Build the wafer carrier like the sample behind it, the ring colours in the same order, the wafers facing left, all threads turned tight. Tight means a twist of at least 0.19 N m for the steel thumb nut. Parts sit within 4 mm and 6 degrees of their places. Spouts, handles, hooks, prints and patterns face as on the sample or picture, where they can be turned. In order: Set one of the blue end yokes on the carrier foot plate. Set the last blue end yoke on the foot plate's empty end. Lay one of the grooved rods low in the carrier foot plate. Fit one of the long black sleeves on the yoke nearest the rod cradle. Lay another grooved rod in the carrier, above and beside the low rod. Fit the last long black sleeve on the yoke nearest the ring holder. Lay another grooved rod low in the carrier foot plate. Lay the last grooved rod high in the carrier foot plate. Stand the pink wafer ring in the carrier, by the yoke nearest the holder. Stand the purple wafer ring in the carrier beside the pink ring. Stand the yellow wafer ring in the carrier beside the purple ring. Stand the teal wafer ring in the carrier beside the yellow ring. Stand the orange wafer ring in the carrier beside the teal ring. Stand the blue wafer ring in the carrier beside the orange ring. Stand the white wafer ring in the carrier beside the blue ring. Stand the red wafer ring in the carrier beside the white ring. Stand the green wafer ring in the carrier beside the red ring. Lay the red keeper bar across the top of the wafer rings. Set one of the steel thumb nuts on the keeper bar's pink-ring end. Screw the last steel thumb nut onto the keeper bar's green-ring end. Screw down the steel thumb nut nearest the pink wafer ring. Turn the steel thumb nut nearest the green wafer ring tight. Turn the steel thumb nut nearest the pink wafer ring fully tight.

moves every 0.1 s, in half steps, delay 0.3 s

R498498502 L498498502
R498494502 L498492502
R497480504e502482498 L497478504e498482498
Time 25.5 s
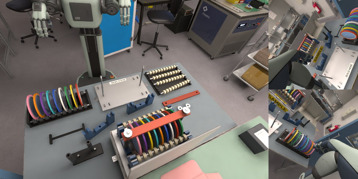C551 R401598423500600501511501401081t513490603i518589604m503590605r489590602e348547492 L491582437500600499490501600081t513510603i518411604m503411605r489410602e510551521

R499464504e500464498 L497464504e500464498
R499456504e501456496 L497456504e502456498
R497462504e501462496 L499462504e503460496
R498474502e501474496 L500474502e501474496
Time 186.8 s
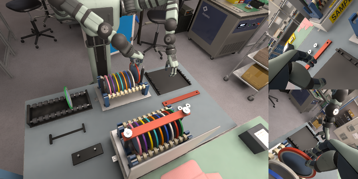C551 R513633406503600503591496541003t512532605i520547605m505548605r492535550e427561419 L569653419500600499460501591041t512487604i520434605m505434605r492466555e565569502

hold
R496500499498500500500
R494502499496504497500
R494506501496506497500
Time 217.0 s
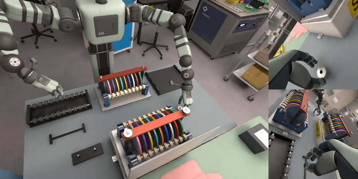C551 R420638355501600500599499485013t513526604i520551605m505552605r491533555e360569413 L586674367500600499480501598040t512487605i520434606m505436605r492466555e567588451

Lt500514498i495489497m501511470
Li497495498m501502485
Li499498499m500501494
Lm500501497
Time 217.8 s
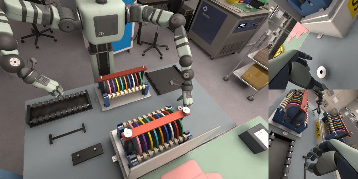C551 R420638355501600500599499485013t513526604i520551605m505552605r491533555e360569413 L586674367500600499480501598058t512509604i513413604m505464563r492466555e567588451

Lt500489500i500511500
Lt500489500i500510500
Lt500495500i500506500
Lt500497500i500504500
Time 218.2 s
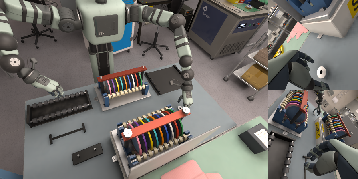C551 R420638355501600500599499485013t513526604i520551605m505552605r491533555e360569413 L586674367500600499480501598037t513495605i513428605m505464563r492466555e567588451

Lt500498500
Lt500497500
Lt500497500i500504500m500500499
Lt501500500i500501500m500500499
Lt500499500i500499500m500499500
Lm500500501
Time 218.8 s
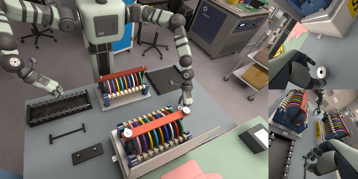C551 R420638355501600500599499485013t513526604i520551605m505552605r491533555e360569413 L586674367500600499480501598024t513487605i513436605m505464562r492466555e567588451

Li500499500
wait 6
L500506502500498500500
L500516502500496500500
L500524502500496500500
L500522502500496500500
L500514502
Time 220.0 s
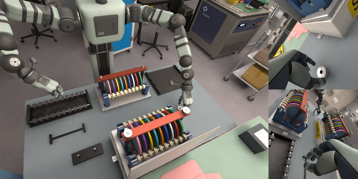C551 R420638355501600500599499485013t513526604i520551605m505552605r491533555e360569413 L586675367500600499479501598025t513486605i513435605m505464563r492466555e567590450

hold
hold
hold
hold
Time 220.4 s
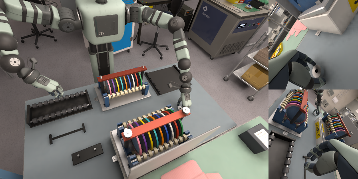C551 R420638355501600500599499485013t513526604i520551605m505552605r491533555e360569413 L586679367500600500477500597025t513486605i513435605m505464563r492466555e566592449

Lt500498500i500501500
L500500502t500495500i500505500
Lt500495500
Lt500495500i500505500
Lt500495500i500505500
Lt500495500i500505500
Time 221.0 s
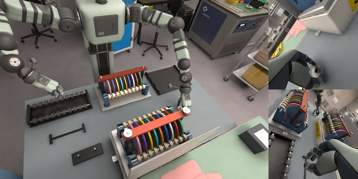C551 R420638355501600500599499485013t513526604i520551605m505552605r491533555e360569413 L586679367500600500477500597019t513483605i513438605m505464563r492466555e566592449

Lt500495500i500505500
Lt500496499i500504499m500500499
L499496504t501491498i501509498m500500498r500500498
L497482504t501486496i502514496m500500497
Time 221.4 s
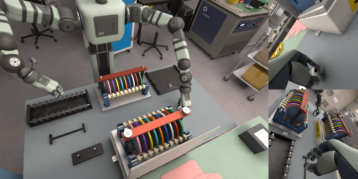C551 R420638355501600500599499485013t513526604i520551605m505552605r491533555e360569413 L586679367500600500477500597015t513480605i513442606m505464563r492466555e566592449

L493462505t501486496m500500497r500500498
L474446508498504500500t501484496i502515496m500500497r500500498e506462515
L450440512500508500500t501485496m500500497r500500498e505454519
L422440518500512500500r500500498
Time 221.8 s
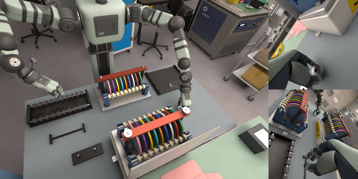C551 R421638355501600500599499485013t513526604i520551605m505552605r491533555e360569413 L585676367500600500477500597013t513478605i513443605m505464560r492466553e566589450

L402442521500516500500m500500497r500500498
L391444524500518500500
L389446523500516500500m500500498r500500498
L389448523502516500500m500500498r500500498
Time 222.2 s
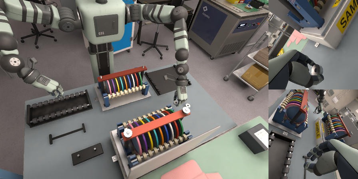C551 R421638355501600500599499485013t513526604i520551605m505552605r491533555e360569413 L570664370500600499485501599012t513478605i513443605m505463557r492466551e567577455

L387448523502518502500
L387450523500518502500
L385452521500518500500m500499499r500499499e467464493
L386454519500516500500
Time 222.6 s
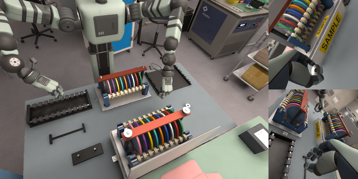C551 R420638355501600500599499485013t513526604i520551605m505552605r491533555e360569413 L546653375500600500498500600012t513478605i513443605m505463554r492466548e562566457

L386456517500516500500
L384456516500518500500
L384458518502518502500r499499499
L384460518502516502500
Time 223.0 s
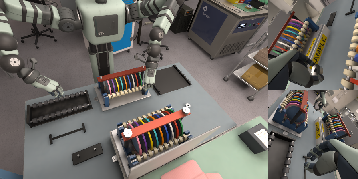C551 R420638355501600500599499485013t513526604i520551605m505552605r491533555e360569413 L521643378500600499510501599013t513478605i513443605m505462553r492465548e554558455

L384460518500516502500
L384462518500518500500e438480482
L386464519500518500500e438484482
L392468518500516502500e438486484
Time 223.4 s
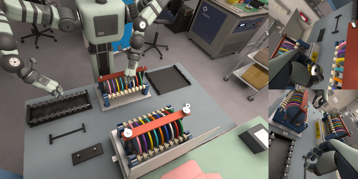C551 R420638355501600500599499485013t513526604i520551605m505552605r491533555e360569413 L496635381500600500522500597013t513478605i513443605m505462553r491464547e541550451

L404476516498514502500e441490487
L431490512498510500500e456498485
L460502508500506500500e472504488
L483504505e487506492
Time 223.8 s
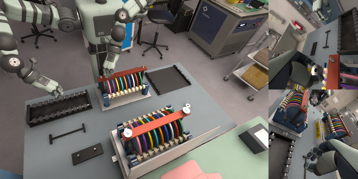C551 R420638355501600500599499485013t513526604i520551605m505552605r491533555e360569413 L470629384500600500535500594013t513478605i513443605m505462553r491464547e528547448

hold
hold
hold
hold
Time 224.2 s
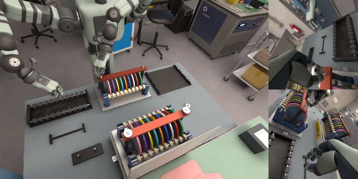C551 R420638355501600500599499485013t513526604i520551605m505552605r491533555e360569413 L467629385500600500536500593013t513478605i513443605m505462553r491464547e524548447

L501500504498500502500
L501504504
L501506504498500502500
L501508504
L501510504
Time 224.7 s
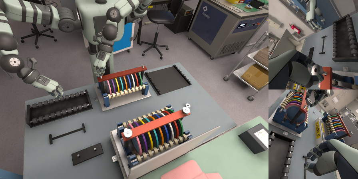C551 R420638355501600500599499485013t513526604i520551605m505552605r491533555e360569413 L467630385499600499536501593013t513478605i513443605m505462553r491464547e525548447

L501514504
L499514504
L501512504
L502508502
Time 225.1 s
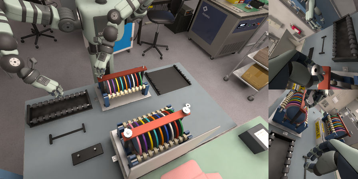C551 R420638355501600500599499485013t513526604i520551605m505552605r491533555e360569413 L467632385499600499536502593013t513478605i513443605m505462553r491464547e525549446

L502504502
hold
hold
L502502502t501493498i501508498
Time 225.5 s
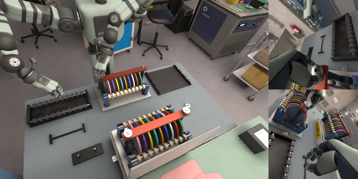C551 R420638355501600500599499485013t513526604i520551605m505552605r491533555e360569413 L467635385499600499537502593013t513478605i513443605m505462553r491464547e525550445

Lt500501500i500501500
Li500499500
L501502504
Lt500501500i500499500
L502498502i500499500
L506486503t500505500i500495500
L514474502500496500500t500507500i500493500m500501504r500501504
L538474500500490500500t500505500i500495500m500500505r501502505
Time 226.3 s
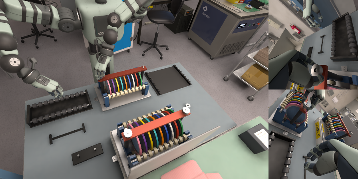C551 R420638355501600500599499485013t513526604i520551605m505552605r491533555e360569413 L467635385499600499536502593016t512480605i513441606m505462553r491464547e525550445

L563484496500486500500m500500505r501502506
L590502492500480500500m500500505r500501505
L609514489500474500500m500501504
L619522490500472500500m500500503r500500502
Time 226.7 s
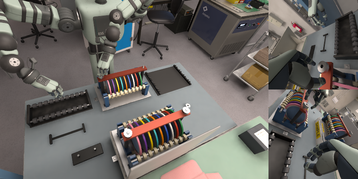C551 R420638355501600500599499485013t513526604i520551605m505552605r491533555e360569413 L474631385499600499531501595025t512486605i513435606m505463558r492466552e529548448

L621522488500472500500
L619526490500472500500m500500501e557524511
L617528490500470500500e553528508
L617534492500470498500
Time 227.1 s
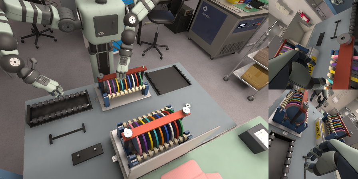C551 R420638355501600500599499485013t513526604i520551605m505552605r491533555e360569413 L499635382499600499511501599025t512486605i513435606m505463562r492466555e541550452

L617536490500472498500
L615538491500472500500
L615538491498472500500
L617540492498472500500
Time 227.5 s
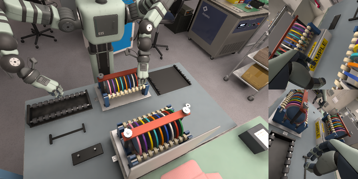C551 R420638355501600500599499485013t513526604i520551605m505552605r491533555e360569413 L524642379500600499490501599025t512486605i513435606m505464562r492466555e552555455

L617540492500472498500
L616540494500472498500e531542499
L614540493500472500500
L615542491500472500500
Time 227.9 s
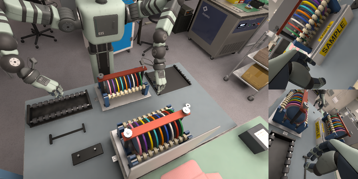C551 R420638355501600500599499485013t513526604i520551605m505552605r491533555e360569413 L548650377500600499470501595025t512486605i513435606m505464562r492466555e559562456

L613544491500472500500
L611544491500472500500
L610546493500470500500
L602546494500474500500
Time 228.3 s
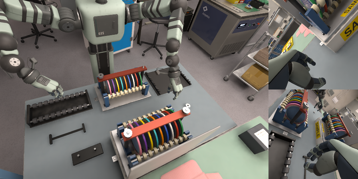C551 R420638355501600500599499485013t513526604i520551605m505552605r491533555e360569413 L573659375500600499451501587025t512486605i513435606m505464562r492466555e564571455

L588544493498478498500
L563538496498484498500
L538532500500490500500
L516516502500494500500
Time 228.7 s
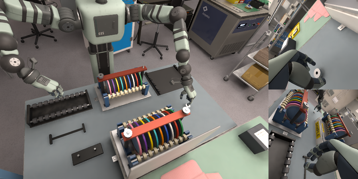C551 R421638355501600500599499485013t513526604i520551605m505552605r491533555e360569413 L595669373500600499435500576025t512486605i513435606m505464562r492466555e565583450

L504504503
L500498502
hold
hold
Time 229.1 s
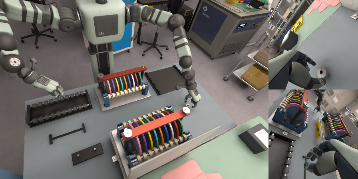C551 R420638355501600500599499485013t513526604i520551605m505552605r491533555e360569413 L600674373500600499431500572025t512486605i513435606m505464562r492466555e565588448

L500504502500496500500
L499508504498490500500
L499514504498488500500
L499518504500488500500
L500518502500492500500
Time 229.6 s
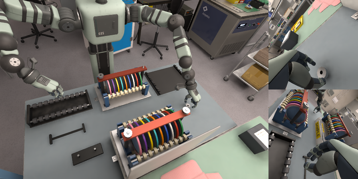C551 R421638355501600500599499485013t513526604i520551605m505552605r491533555e360569413 L600675373500600499429500571025t512486605i513435606m505464562r492466555e564589448

L500514502
L500506502
L499502504
hold
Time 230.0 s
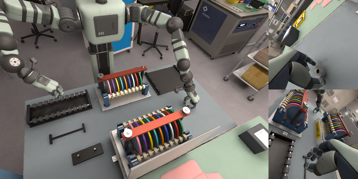C551 R420638355501600500599499485013t513526604i520551605m505552605r491533555e360569413 L600678373500600499425501566025t512486605i513435606m505464562r492466555e563592446

hold
L500500502t500498500i500502500
Lt500495500i500506500
L500500502t500495500
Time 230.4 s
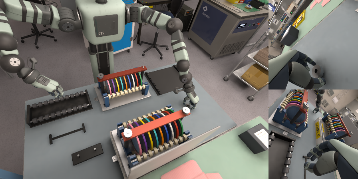C551 R420638355501600500599499485013t513526604i520551605m505552605r491533555e360569413 L600679373500600499425501566025t512486605i513435606m505464562r492466555e563592446

Lt500495500i500506500
Lt500495500i500506500
Lt500498500i500506500
Lt500496499i500505499
Lt501491498i501510497m500500498r500500498
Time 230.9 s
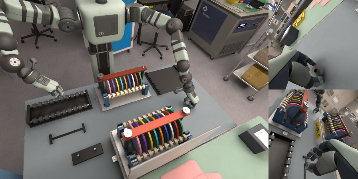C551 R420638355501600500599499485013t513526604i520551605m505552605r491533555e360569413 L600679373500600499425501566017t512482605i513441606m505464562r492466555e563592446

L499496504t501485496i502514495m500500497
L497480504t501485496r500500497
L493458505t501484496i502514496m500500497
L474438512r500500498
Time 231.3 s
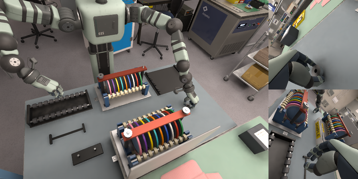C551 R420638355501600500599499485013t513526604i520551605m505552605r491533555e360569413 L600679373500600499425501566015t512481605i512443605m505463561r492466554e563592446

L450426521m500500497r500500498e507440523
L427420527500498500500
L410420533i502515496m500500497r500500498
L399422535500498500500
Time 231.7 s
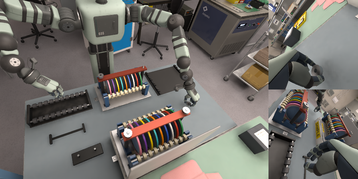C551 R421638355501600500599499485013t513526604i520551605m505552605r491533555e360569413 L596670374500600499425501566014t513480604i512443605m505463558r492466551e564582450

L397426535m500500498r500499498
L406432534502498500500
L416442532
L438464523m500499499r500499499
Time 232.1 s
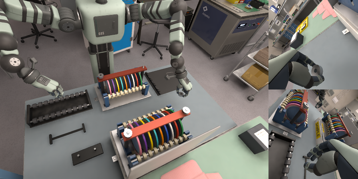C551 R420638355501600500599499485013t513526604i520551605m505552605r491533555e360569413 L577654380500600498424502565014t513480604i512443605m505463555r492466549e562567455

L461486514500498500500
L485498508
hold
hold
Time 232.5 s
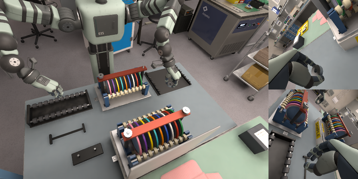C551 R420638355501600500599499485013t513526604i520551605m505552605r491533555e360569413 L561644386501600499423501564014t513480604i512443605m505463553r492465548e556559456

hold
B499500500
B490500500
B476499500
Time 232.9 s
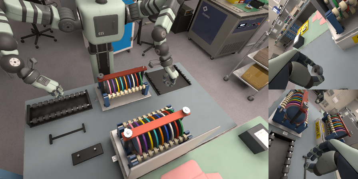C551 R421638355501600500599499485013t513526604i520551605m505552605r491533555e360569413 L560644386501600499423501563015t513480604i512443605m505462553r492464547e556559456

B463499500
B460499500
B467499500
B483499500
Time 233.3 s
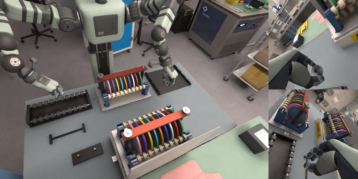C551 R418639359500600501599500485013t513526604i520551605m505552605r491533555e356569421 L557645390500600499423501563015t513480604i512443605m505462553r492464547e552559464

hold
hold
Lt500485496r500499499
hold
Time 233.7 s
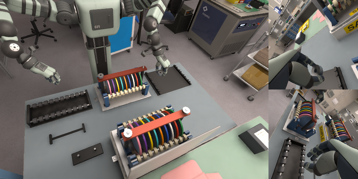C551 R411637374501600499599498485013t513526604i520551605m505552605r491533555e352569429 L550642404501600498423502564015t513480604i512443605m505462553r492464547e548559471

hold
hold
hold
L503504496
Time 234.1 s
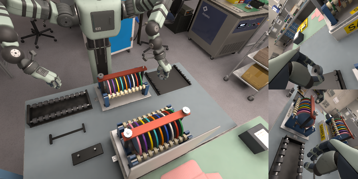C551 R413638370501600501599499485013t513526604i520551605m505552605r491533555e352569429 L552644401501600499423501563015t512480604i512443605m505462553r492464547e549559471

hold
L499496504
L482480513
L460464522
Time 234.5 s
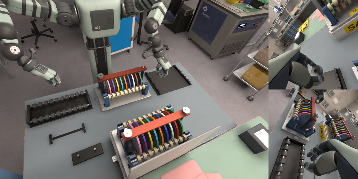C551 R413638370501600500599499485013t513526604i520551605m505552605r491533555e352569428 L552644401501600499423501564015t512480604i512443605m505462553r492463546e549559471

L435448526500498500500
L418440530
L415444529
L421456526500498502500e441456505
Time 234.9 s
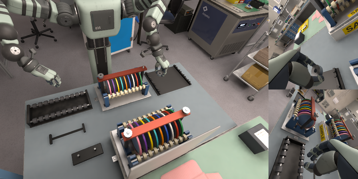C551 R413638371501600500599499485013t513526604i520551605m505552605r491533555e352569429 L546639404501600498423501563015t512480604i512443605m505462553r492463546e545554473

L441476517e447468500
L462492512
L483500507
hold
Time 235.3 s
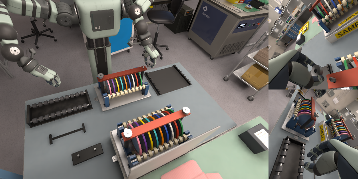C551 R413638371501600500599499485013t513526604i520551605m505552605r491533555e352569428 L527629409500600498422501562015t512480604i512443605m505462553r492463546e534545474

L502500502
hold
hold
hold
